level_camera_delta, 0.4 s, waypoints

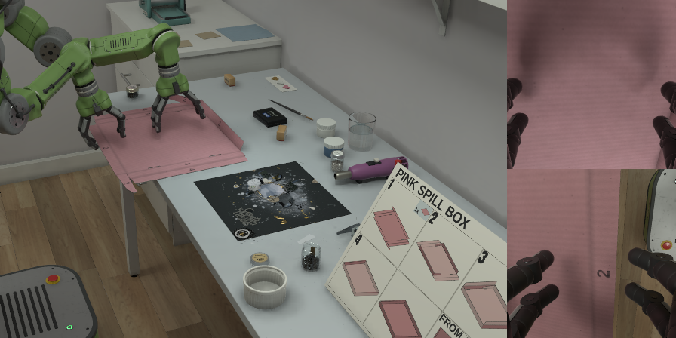R -408 856 1767, 23 97 11, -88 26 -40, 66, tips 18 -41 147, 18 41 147, -18 40 146, -18 -41 147. L -215 852 1886, 12 99 6, 90 -14 41, 125, tips 19 71 147, 18 -71 147, -18 -71 147, -18 70 147. Base. Camera 1651, 1 48 88, 100 -1 0

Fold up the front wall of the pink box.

R504527502t500500500i500500500m500500500r500500500 L502529501501500498499t500500500i500500500m500500500r500500500 B499500500
